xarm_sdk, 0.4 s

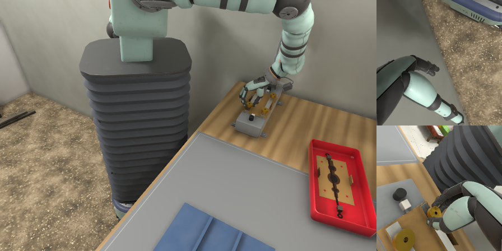R 376 -190 840, 0 0 -100, -94 35 0, 17, tips 13 25 104, 20 54 105, 5 54 105. L -102 383 500, -68 30 -67, -70 0 71, 81, tips 13 10 103, 18 -89 104, 3 -89 105. Base. Camera -2 -906 1366, 15 75 -64, 98 -17 3
right.set_servo_cartesian([375.6, -190.0, 840.0, 179.8, -0.1, -110.6])
right.set_gripper_position(175)
right.move_thumb(12.6, 24.8, 104.1)
right.move_index(19.7, 54.0, 104.9)
right.move_middle(5.2, 54.0, 104.8)
left.set_servo_cartesian([-101.7, 383.1, 500.1, 133.0, 12.3, -102.5])
left.set_gripper_position(850)
left.move_thumb(12.7, 10.3, 103.3)
left.move_index(17.8, -89.0, 104.3)
left.move_middle(3.4, -89.5, 105.3)
base.move(0.0, 0.0, 0.0)

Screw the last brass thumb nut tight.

right.set_servo_cartesian([375.7, -190.6, 840.7, 180.2, 0.2, -161.4])
right.set_gripper_position(19)
right.move_thumb(14.5, 43.8, 97.2)
right.move_index(18.7, 43.8, 102.1)
right.move_middle(5.3, 44.7, 100.8)
left.set_servo_cartesian([-102.0, 383.1, 500.2, 133.0, 12.3, -102.5])
base.move(0.1, 0.1, 0.0)
